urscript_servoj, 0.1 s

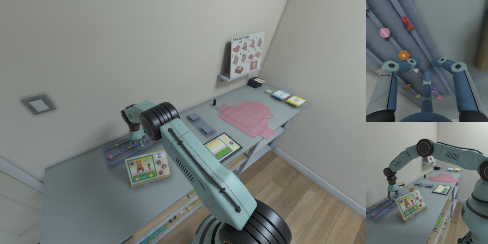R joints -7 62 58 -1 56 -113, 647 86 58, -1 0 -100, -51 86 1, 24, tips 0 -23 145, 16 9 145, -16 9 145. Torso joints 312. Base. Camera 38 164 769, 60 -41 -68, -56 -83 0
servoj([-0.1280, 1.0768, 1.0078, -0.0098, 0.9778, -1.9678])
rq_move(212)
set_thumb([0.000, -0.023, 0.145])
set_index([0.016, 0.009, 0.145])
set_middle([-0.016, 0.009, 0.145])
set_torso([0.312])
set_base([0.000, 0.000, 0.0000])

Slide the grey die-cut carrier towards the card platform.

servoj([-0.1264, 1.0733, 1.0159, -0.0077, 0.9699, -1.9658])
rq_move(199)
set_thumb([0.000, -0.024, 0.146])
set_index([0.020, 0.012, 0.146])
set_middle([-0.021, 0.012, 0.146])
